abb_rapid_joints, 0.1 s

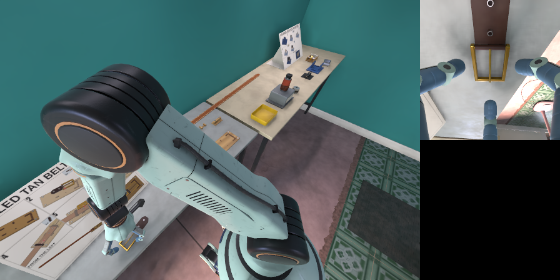R joints -34 32 120 29 19 -157, 315 299 35, -5 24 -97, -96 27 12, 66, tips 0 -41 144, 36 21 144, -35 21 144. Torso joints 269. Base. Head -47 50. Camera 26 154 714, 44 -47 -77, -73 -69 0
MoveAbsJ [-33.6,31.5,119.5,28.5,18.9,-157.1], vmax, fine, tool0;
g_MoveTo 66.5;
Set_thumb [0.0,-41.2,143.8];
Set_index [35.7,21.0,144.0];
Set_middle [-35.3,21.0,144.1];
Set_torso [269.3];
Set_base [0.0,0.0,0.0];
Set_head [-46.7,50.2];

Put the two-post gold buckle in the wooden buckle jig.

MoveAbsJ [-33.4,32.2,119.5,29.5,18.4,-158.3], vmax, fine, tool0;
g_MoveTo 66.8;
Set_thumb [0.0,-41.3,143.8];
Set_index [35.9,21.2,144.1];
Set_middle [-35.5,21.2,144.1];
Set_base [-0.1,0.3,0.0];
